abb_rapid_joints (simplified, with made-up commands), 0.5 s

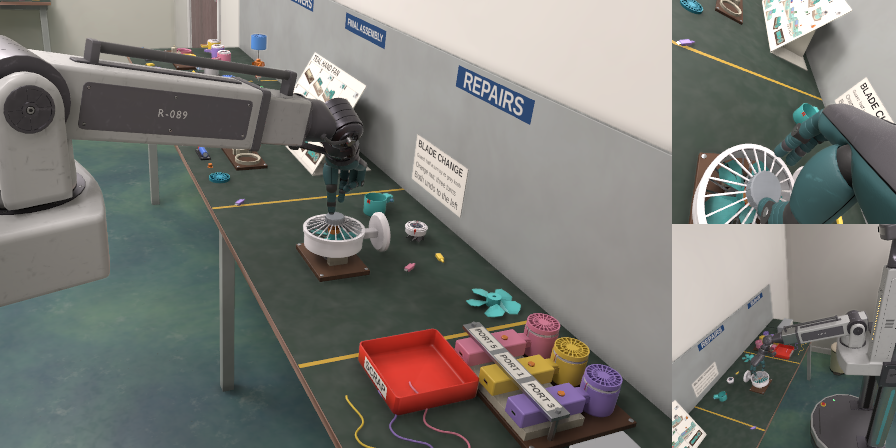R joints -1 77 73 30 -51 -54, 661 96 137, 0 0 -100, 75 66 0, 44, tips 15 18 122, 24 77 123, 6 77 123, -9 32 79, -18 32 70. Torso joints 698. Base. Camera -156 -884 712, 58 69 -44, 78 -62 7
MoveAbsJ [-1.2,77.0,72.9,29.8,-51.4,-53.6], v10, fine, tool0;
g_MoveTo 44.0;
Set_thumb [15.0,18.1,122.1];
Set_index [23.7,76.9,123.4];
Set_middle [6.4,77.1,123.4];
Set_ring [-8.8,31.8,78.8];
Set_little [-18.2,32.2,70.5];
Set_torso [697.8];
Set_base [0.0,0.0,0.0];

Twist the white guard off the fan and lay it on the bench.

MoveAbsJ [-3.6,73.7,56.9,18.4,-39.9,-30.5], v150, fine, tool0;
g_MoveTo 45.2;
Set_thumb [15.1,16.9,122.2];
Set_index [23.7,77.7,123.4];
Set_middle [6.4,77.8,123.3];
Set_ring [-8.9,31.6,78.2];
Set_little [-17.8,32.1,71.3];
Set_base [-0.1,0.0,0.0];
